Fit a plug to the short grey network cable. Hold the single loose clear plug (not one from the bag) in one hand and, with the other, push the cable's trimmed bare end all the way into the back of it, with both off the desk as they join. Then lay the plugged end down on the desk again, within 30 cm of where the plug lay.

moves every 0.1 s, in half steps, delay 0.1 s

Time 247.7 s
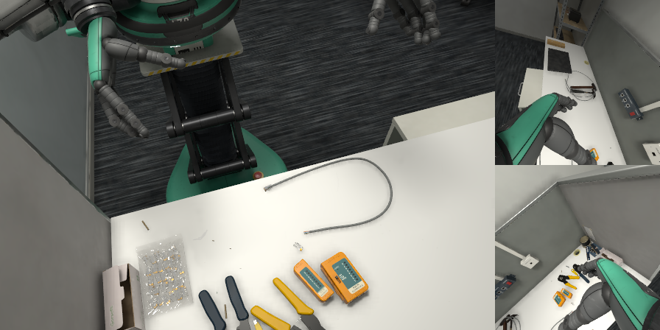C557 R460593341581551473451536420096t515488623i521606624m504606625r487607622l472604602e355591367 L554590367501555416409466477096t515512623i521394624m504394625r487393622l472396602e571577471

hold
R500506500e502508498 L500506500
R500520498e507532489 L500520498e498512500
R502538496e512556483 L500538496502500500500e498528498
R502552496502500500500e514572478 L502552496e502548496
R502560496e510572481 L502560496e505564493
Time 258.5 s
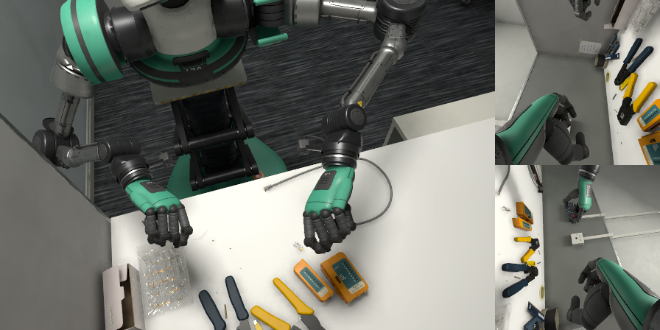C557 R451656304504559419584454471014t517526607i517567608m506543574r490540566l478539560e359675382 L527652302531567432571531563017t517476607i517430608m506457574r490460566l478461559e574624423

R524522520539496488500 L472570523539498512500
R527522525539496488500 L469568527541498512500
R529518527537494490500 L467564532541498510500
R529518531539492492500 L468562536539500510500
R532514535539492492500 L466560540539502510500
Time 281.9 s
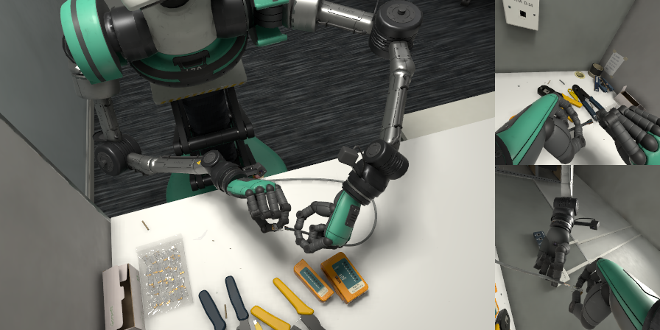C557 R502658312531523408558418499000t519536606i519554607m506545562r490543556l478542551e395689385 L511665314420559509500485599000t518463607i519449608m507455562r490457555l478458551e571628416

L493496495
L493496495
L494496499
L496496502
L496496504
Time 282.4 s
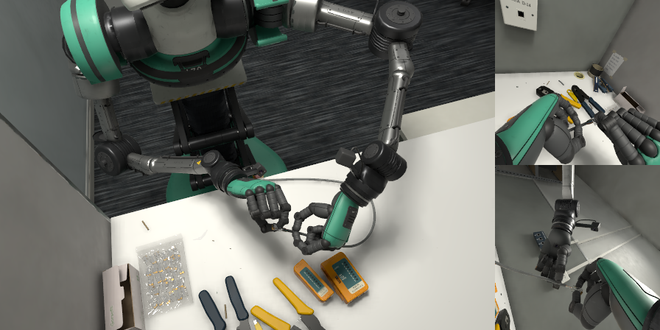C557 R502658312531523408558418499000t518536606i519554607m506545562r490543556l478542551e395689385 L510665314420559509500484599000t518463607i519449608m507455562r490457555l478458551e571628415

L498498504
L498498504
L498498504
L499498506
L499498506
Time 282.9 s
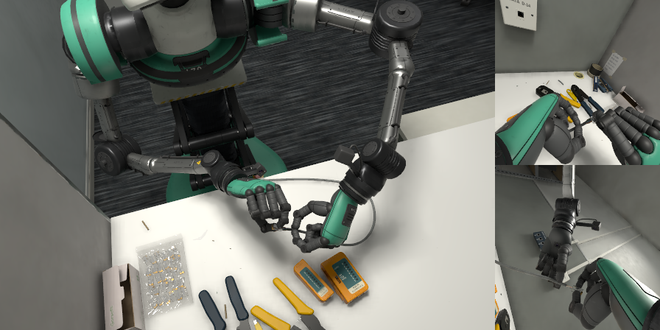C557 R502658312531523408558418499000t518536606i519554607m506545562r490543556l478542551e395689385 L509664315420559509500485599000t518463607i519449608m507455562r490457556l478458551e571628416

hold
L500498500
R500500500 L498498498
L495496494
L495496492
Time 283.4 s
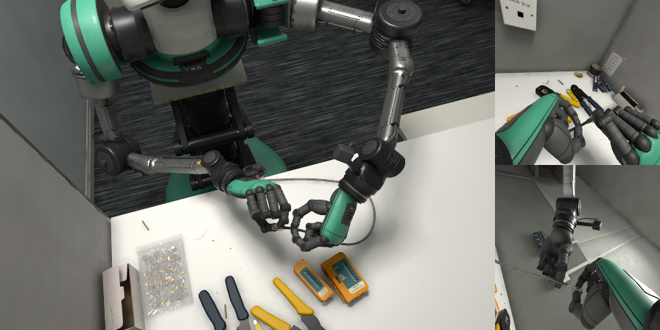C557 R502658312531523408558418499000t519536606i519554607m506545562r490543556l478542551e395689385 L509664315420559509500485599000t518463607i519449608m507455562r490457555l478458551e571628416

hold
hold
hold
hold
L494498501
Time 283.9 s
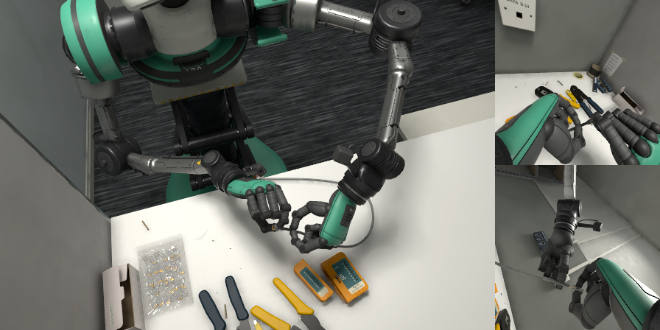C557 R502658312531523408558418499000t519536606i519554607m506545562r490543556l478542551e395689385 L509664314420559509500485599000t518463607i519449608m507455562r490457555l478458551e571628415

L488496499
L486496499
L490496501
L496496500
L500494500
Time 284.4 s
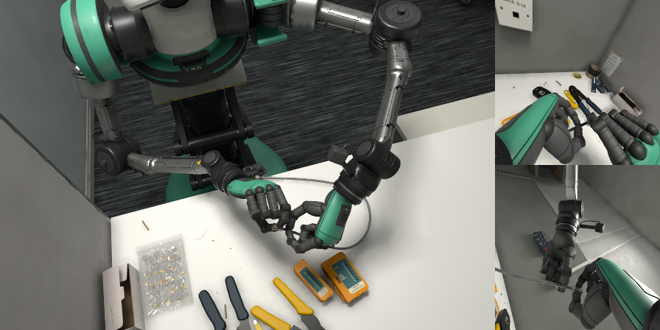C557 R502658312531523408558418499000t518536606i519554607m506545562r490543556l478542551e395689385 L507663314420559509500485599000t518463607i519449608m507455562r490457556l478458551e570628415

L500494500
Rt501508496i502493496 L500494500t501490495
Rt501507497 L502494500t501488494i502511492
L502494500t501491495i502509494
Rt501507496 L504494500t501490495
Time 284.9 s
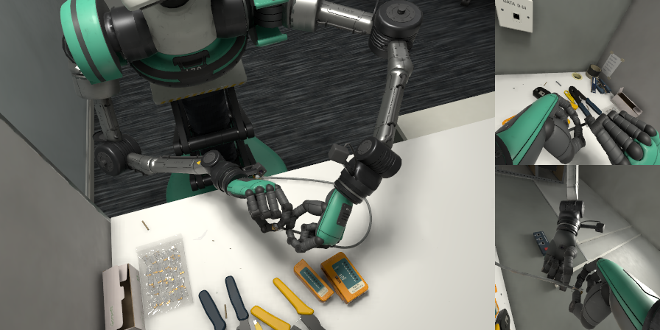C557 R502658312531523408558418499000t518536606i521554607m506545563r490543556l478542551e395689385 L507662314420559509500485599000t518463607i519449609m507455562r490457555l478458551e570627415

Rt501509495i500491494 L502494500t501488494i502511492
Rt501510494i500489493 Lt501487492i503513490
Rt502512493i501488492 L498498500t501485491i503514489
Rt501508496i501492495 L494500501t501489494i502511492
Rt501509496i500491495 L492500501
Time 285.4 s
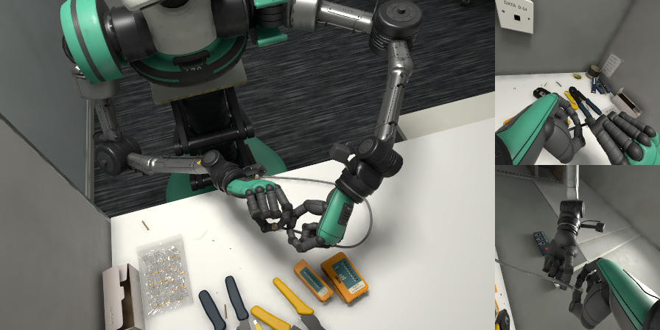C557 R502658312531523408558418499000t518536606i520554607m506545563r490543556l478542551e395689385 L507662314420559509500485599000t518463607i519449609m507455562r490457555l478458551e570627415

Rt502511495i502489494 Lt501487492i502513490
Rt503513493i503488493 Lt502485491i503514489
Rt503514492i503487491 Lt502483490i503516488
Rt503516490i503486490 Lt502482488i504517486
hold
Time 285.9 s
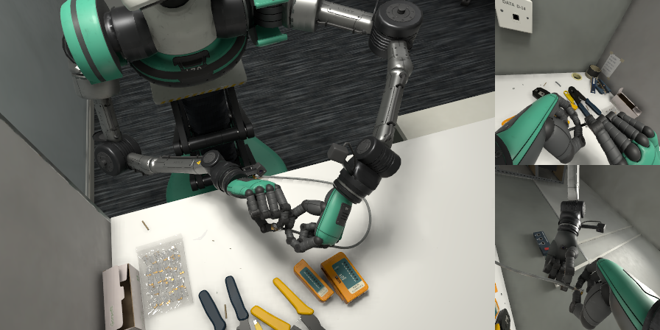C557 R502658312531523408558418499000t518536606i519554608m506545562r490543556l478542551e395689385 L506662314420559509500485599000t518463607i519449609m507455562r490457555l478458551e570627415

Rt503517490i503484490
hold
Rt502513493i502488492 L494496501
Rt502511495i501490494 L492494501
Rt503512494i502489493 L490492501
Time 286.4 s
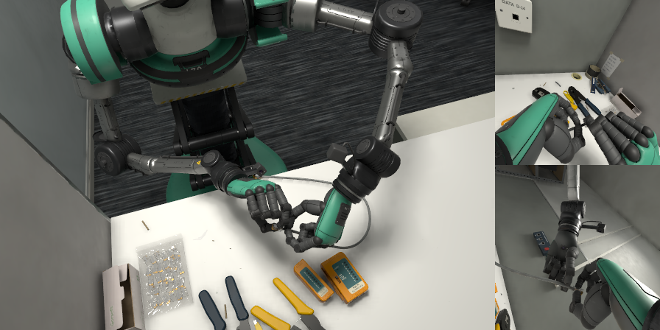C557 R502658312531523408558418499000t518536606i519554608m506545562r490543556l478542551e395689385 L506662314420559509500485599000t518463607i519449609m507455562r490457555l478458551e570627415

Rt503514492i501487491 L492492501
Rt503516491i499485490 L492494499
Rt504517490i503484489 L494496501
hold
hold
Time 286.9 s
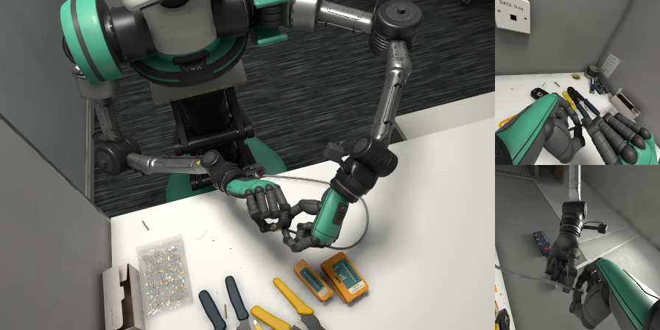C557 R502658312531523408558418499000t517536606i519554608m506545562r490543556l478542551e395689385 L505661314420559509500484599000t518463607i519449609m507455562r490457555l478458551e570627414

hold
L500498500
L502502500
L504502502
L504502502
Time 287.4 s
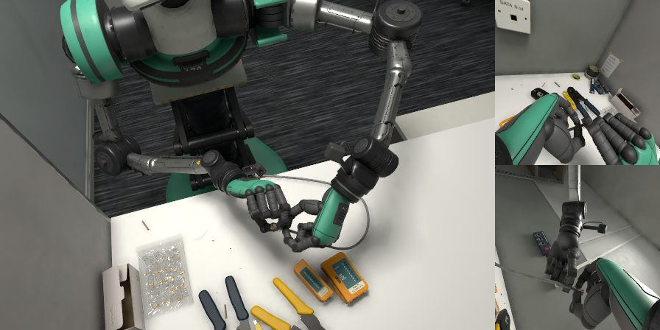C557 R502658312531523408558418499000t518536606i519554608m506545562r490543556l478542551e395689385 L505661314420559509500485599000t518463607i519449609m507455562r490457555l478458551e570627414

Rt504516491i503486491 Lt502484490i504516488
Rt503511494i502490494 Lt501488493i503512491
Rt502508496i502493496 Lt501491495i502509494
Ri501493496
hold
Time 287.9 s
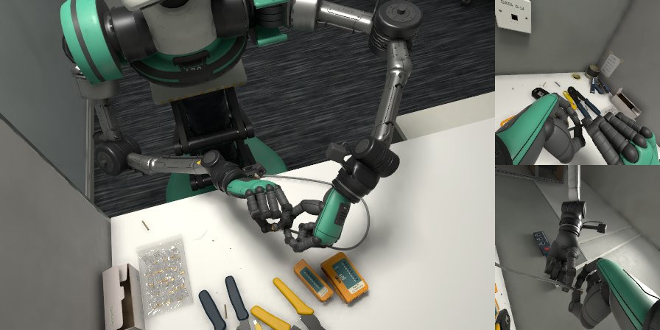C557 R502658312531523408558418499000t519536606i521554608m506545562r490543556l478542551e395689385 L506661314420559509500485599000t518463607i519449609m507455562r490457555l478458551e570627414

Ri500492495
hold
Ri501493496
Rt501506497i501495497
Rt500501499i500499499
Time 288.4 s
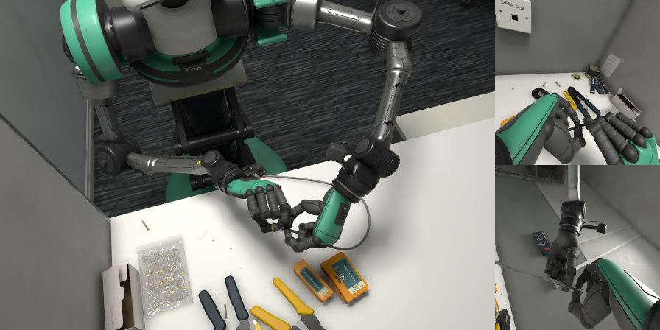C557 R502658312531523408558418499000t519535607i519554608m506545562r490543556l478542551e395689385 L506661314420559509500485599000t518463607i519449609m507455562r490457555l478458551e570627414

Rt500499500i500501500
Rt500498500i500501500
Rt500498500i500502500
Rt501497500i500502500
Rt500493501i499509499m500499503r500499502l500499501
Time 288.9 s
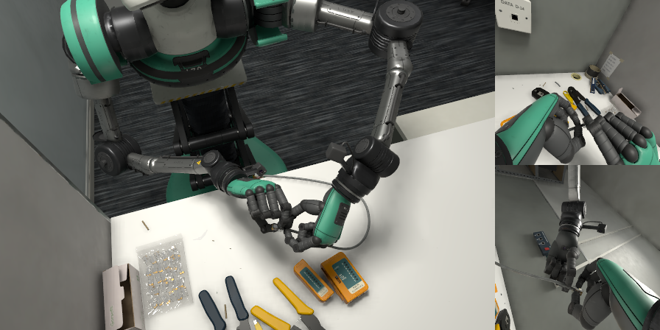C557 R502658312531523408558418499003t519533607i519556608m506545562r490543556l478542551e395689385 L506661314420559509500485599000t518463607i519449609m507455562r490457555l478458551e570627414

Rt498489500i498515499m500499506r500498506l501498505
Rt498492501i499512500m500500507r500499504l500498503
Rt498497499i499506500m500500506r500497504l501498505
Rm500500505r500499505l500500503
Rm500499504
